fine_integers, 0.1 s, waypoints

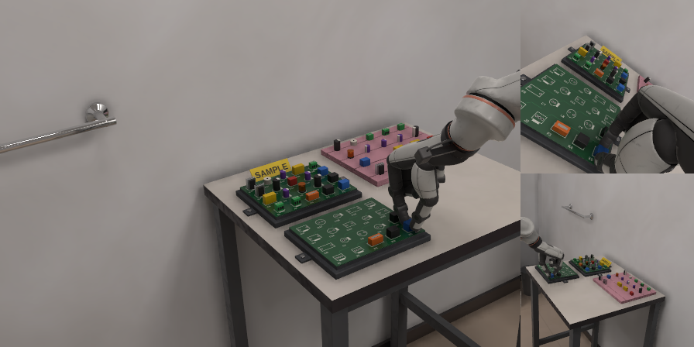R 549 129 44, 3 2 -100, 100 -1 3, 0, tips 21 52 175, 23 81 178, 9 64 89, -14 61 79, -31 59 72. Base. Camera -234 803 654, 81 -39 -44, -46 -88 -8
54914,12946,4442,22203,22085,611,0,2094,5233,17511,2301,8081,17790,920,6371,8947,-1407,6147,7933,-3147,5922,7222,0,0,0

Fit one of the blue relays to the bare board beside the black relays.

55030,12868,4830,22253,22132,423,0,2717,9604,15351,3192,3600,15363,905,6306,8991,-1422,6177,7888,-3058,5891,7316,-3,7,4
